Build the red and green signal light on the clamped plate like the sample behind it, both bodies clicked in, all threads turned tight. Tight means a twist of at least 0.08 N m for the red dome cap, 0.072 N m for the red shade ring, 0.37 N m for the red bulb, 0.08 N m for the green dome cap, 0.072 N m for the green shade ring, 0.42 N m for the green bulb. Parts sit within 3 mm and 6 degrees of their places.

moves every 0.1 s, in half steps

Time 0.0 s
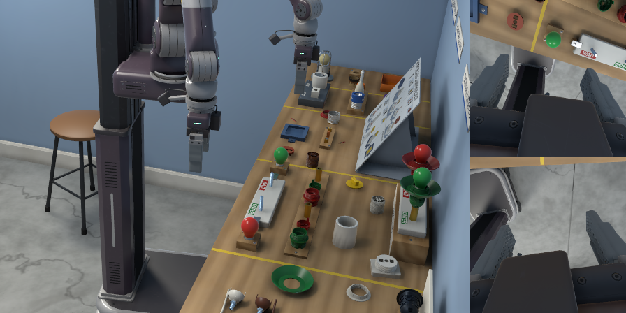C528 R492682587501600500489500401094e480572632 L560677697500600499489499401094e519576734

R499498502 L499498502
B500498499
B498491498
B496481496
B494472494
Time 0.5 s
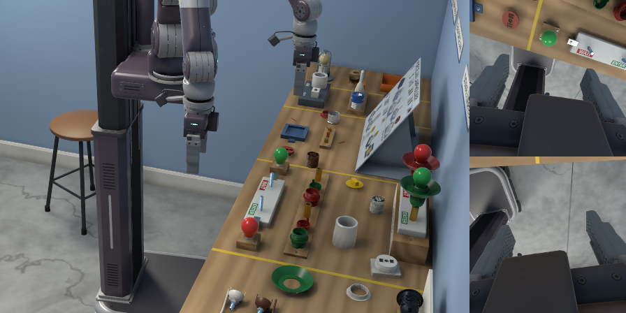C528 R490681583500600499488499401094e478573628 L559677693500600499488499401094e518576730

B493464492
B491456490
B490449489
B489444488
B488440487
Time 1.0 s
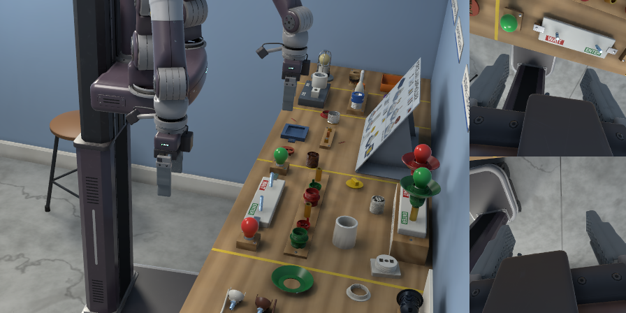C528 R476682556500600500484500401094e467573604 L549677663500600499484499401094e511576704

B487437486
B486436485
B486436485
B487437486
B488440487
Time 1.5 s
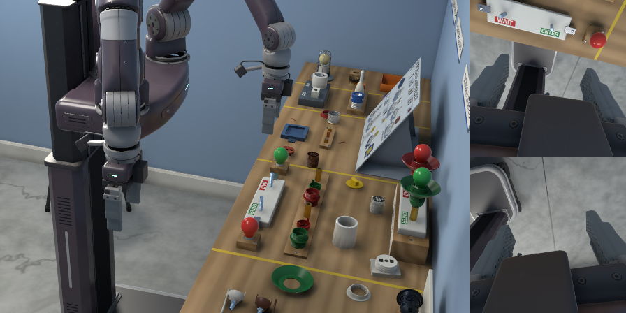C528 R455682523501600500479500402094e449572572 L534676626500600500479500402094e498576670

B488445487
B489450489
B491456490
B493464492
B495473494
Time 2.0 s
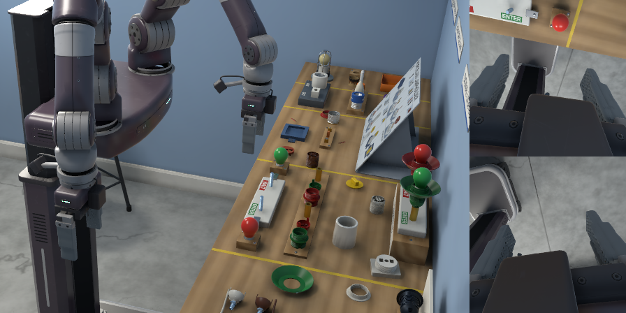C528 R440682500501600500475500403094e435572548 L523676600500600500475500403094e488576644

B497482496
B498491498
hold
hold
hold
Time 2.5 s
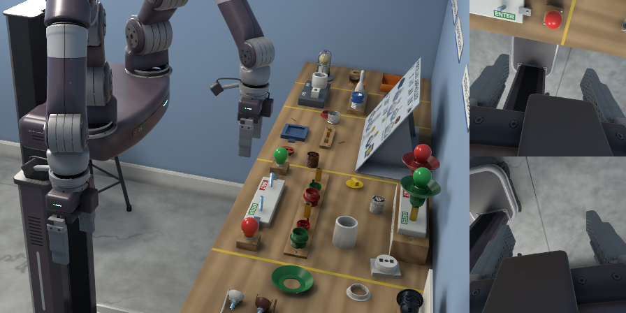C528 R438682498500600499475500403094e432572544 L521676598500600499475499403094e486576639

hold
hold
hold
hold
hold
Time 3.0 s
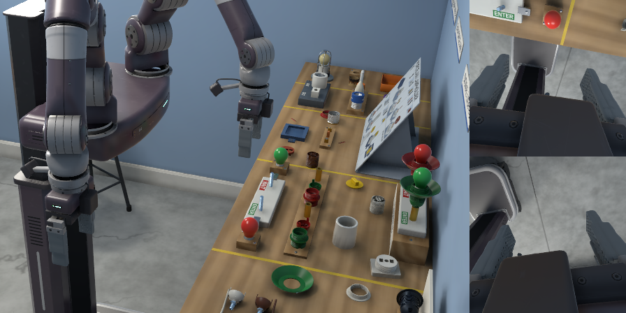C528 R438682498501600500475500403094e432572543 L521677597500600500475500403094e486576639

L522518534500500500460
L544540562500498500460
L554550578500498500463
L555550580500498500500
L555548580
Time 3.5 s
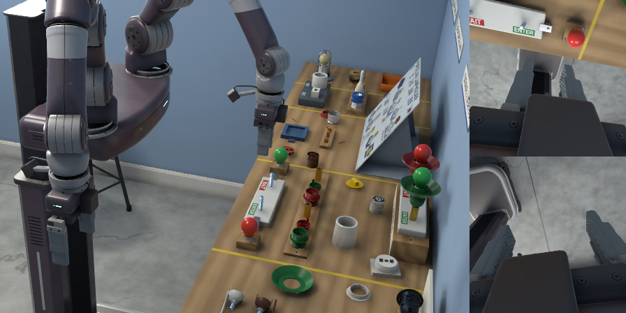C528 R438682498501600500475500403094e432572543 L533687613500600500476499403036e494580643

L554548578499498498500
L554548578499496498500
L555550580
L555550580502498499500
L556550579
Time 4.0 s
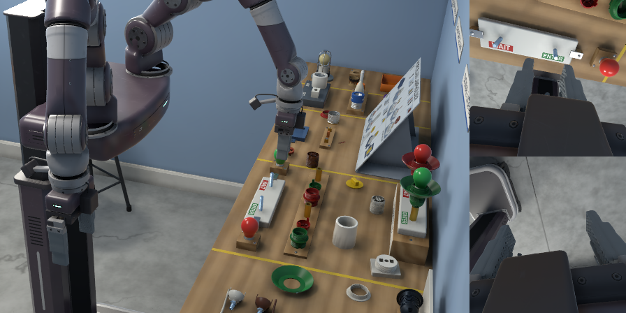C528 R438682498501600500475500403094e432572543 L546699631499600499478499402036e507588651

L556548577
L554548578499498498500
L554548578
L555550580501500497500
L556550579501502497500
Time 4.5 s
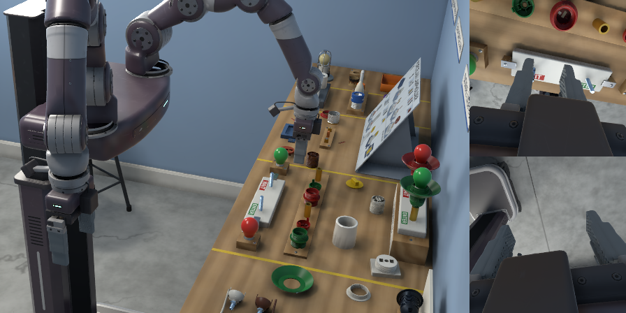C528 R438682498501600500475500403094e432573543 L560712651499600499479499402036e519600662

L556550579
L556550579501502497500
L556550577501504497500
L556548577501506497500
L550546573
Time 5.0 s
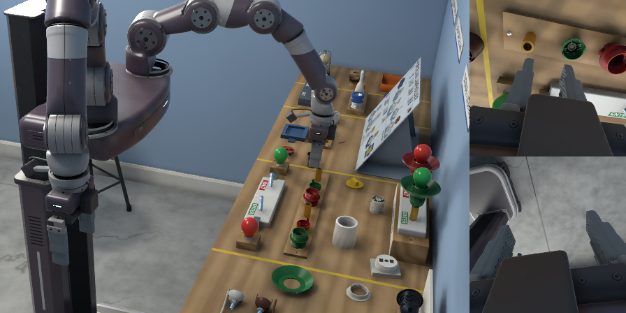C528 R438682498501600500475500403094e432573543 L576727673500600500475500403036e528617674

L531528548500502500500
L512510519
hold
L498498501501500497500
L500498500
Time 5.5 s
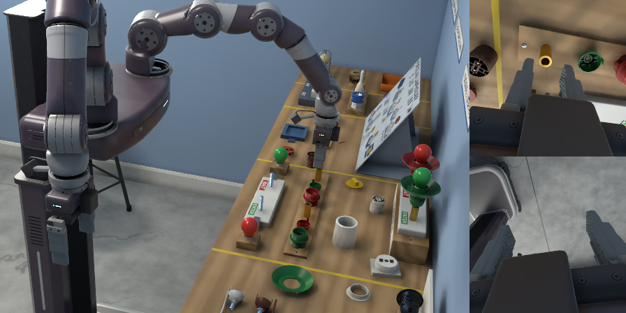C528 R438682498501600500475500403094e432572543 L579729678500600500475500403036e530624678

hold
L501500502
L504510505
L505524509
L503544507
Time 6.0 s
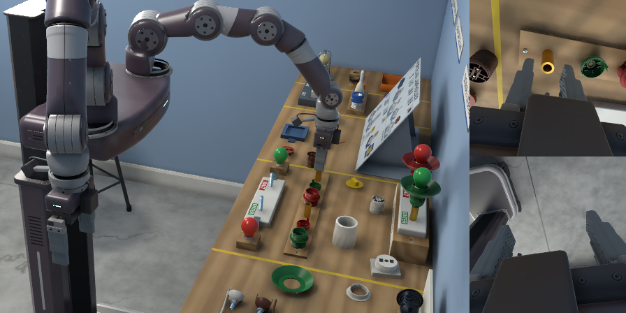C528 R438682498500600500475500403094e432573543 L580732678500600500475500403036e530627678

L501554504
L500542500
L498520501
L498504501
hold
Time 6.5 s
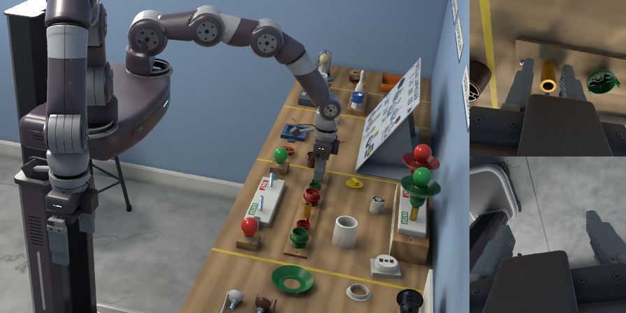C528 R438682498500600500475500403094e432572543 L580741679500600500475500403036e531635679

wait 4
L499498503
L499496503
hold
hold
hold
L498500501
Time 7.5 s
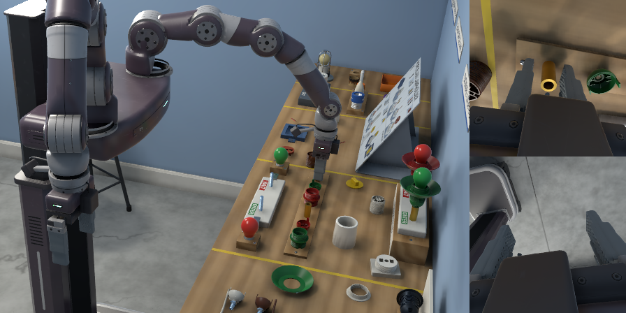C528 R438682498500600500475500403094e432573543 L580741679500600500475500403036e531635679

L496502501500500500477
hold
hold
hold
L499494503
L499474503500500500494
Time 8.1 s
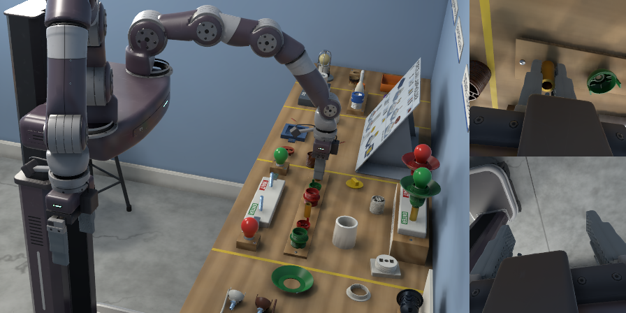C528 R438682498500600500475500403094e432573543 L580741679500600500475500403018e531635679

L496450500
L472430489500496500500
L446426476500494500500
L422440464
L406462457
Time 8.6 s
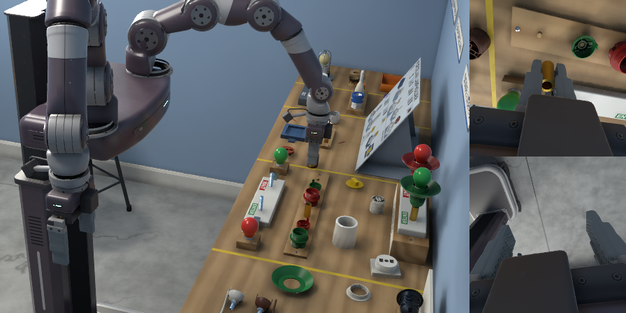C528 R438682498500600500475500403094e432572543 L571726674501600500478500403017e527614676

L398478454
L398484454
L396486453499504503500
L402488457
L436492473499504503500
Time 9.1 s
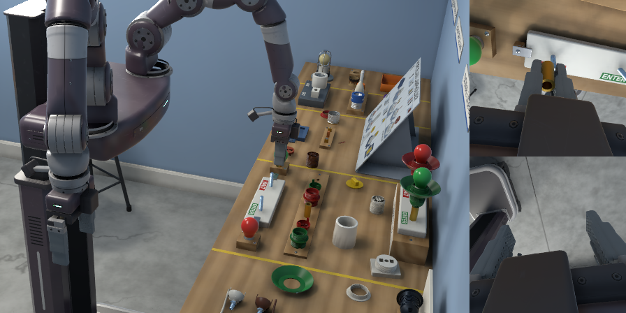C528 R438682498500600500475500403094e432573543 L545721661501600500476500403017e518600666

hold
hold
hold
hold
L496498501
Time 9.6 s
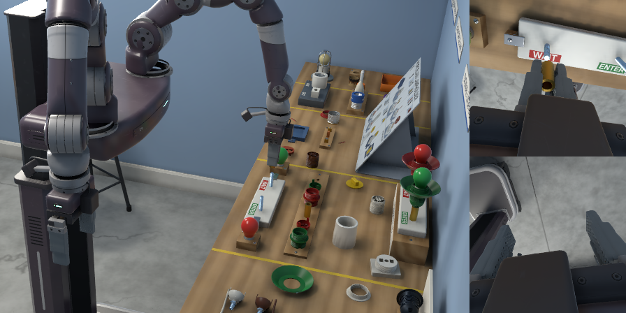C528 R438682498500600500475500403094e432573543 L543721660500600500475500403017e517599665

hold
hold
L501514504
L504528505
L501530504501500497500
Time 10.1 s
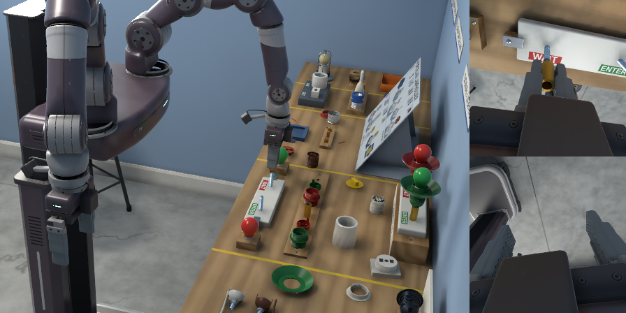C528 R438682498500600500475500403094e432573543 L543724660500600500475500403017e518602665

L499524503
L499514503
L497504503
hold
hold
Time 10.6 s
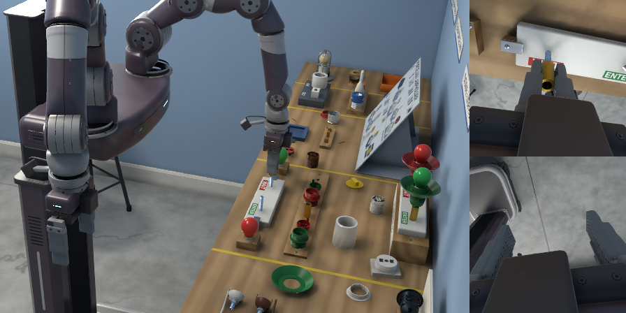C528 R438682498500600500475500403094e432573543 L543728660501600500475501403017e520605665

L498532501
L498560501
L499554503
L499526503
hold
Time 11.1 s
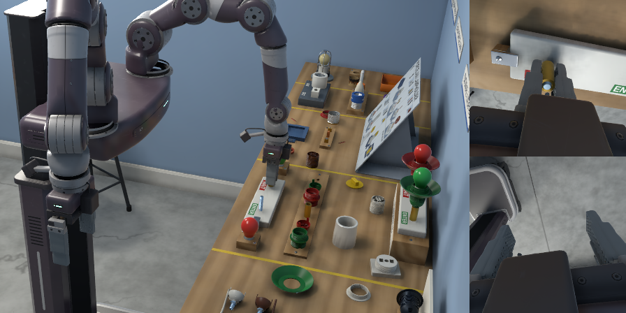C528 R438682498500600500475500403094e432573543 L543738660501600500475501403017e523614664

L496500501
hold
hold
L499500503498500501517
hold
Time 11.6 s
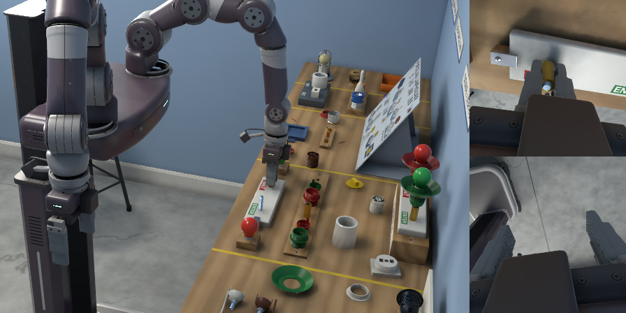C528 R438682498500600500475500403094e432573543 L543738660501600500475500403020e523614664

L499498503500500500500
L498498501
hold
hold
hold
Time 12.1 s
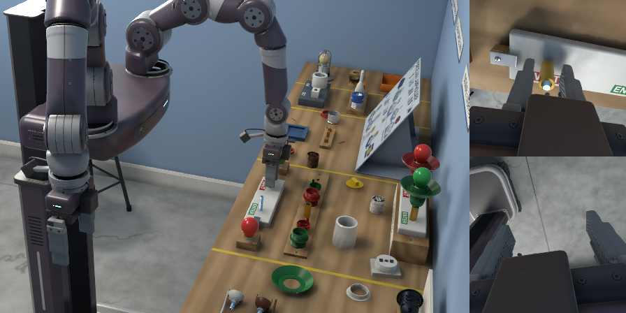C528 R438682498500600500475500403094e432573543 L543738660501600500475500403034e523614664

L499466503
L502434499
L517426476
L532442451
L549470432
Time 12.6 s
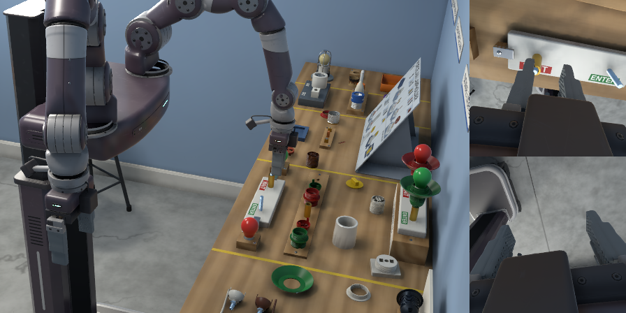C528 R438682498501600500475500403094e432573543 L548724653501600500475500403034e519604662

L558496422
L560514417
L560520417
L558522417
L552520424
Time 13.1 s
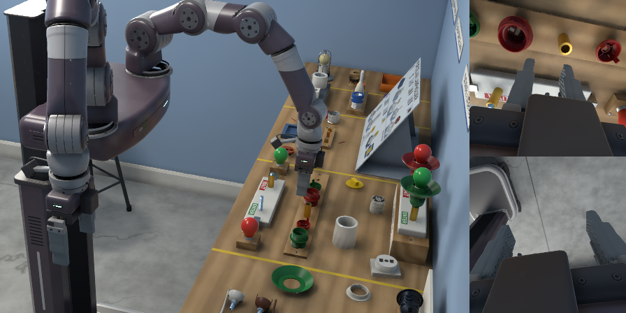C528 R438682498500600500475500403094e432572543 L562728633500600501475501403034e522616650

L533512453
hold
hold
L497498503
hold
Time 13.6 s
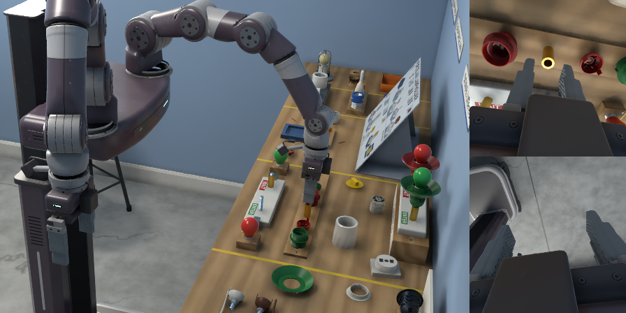C528 R438682498501600500475500403094e432572543 L566729627500600500475500403034e522622647

hold
L498512501
L494526502
L494544502
L497554503
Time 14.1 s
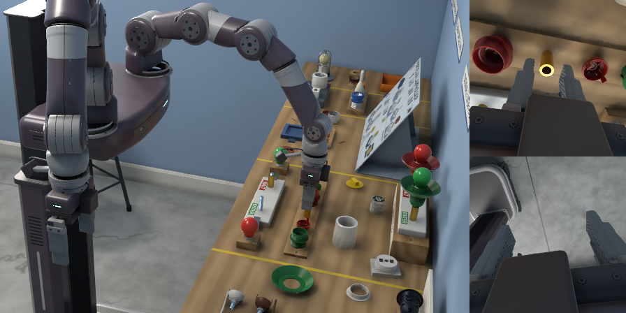C528 R438682498500600500475500403094e432572543 L566735627500600500475500403034e523626647

L499542503
L499520503
hold
hold
hold
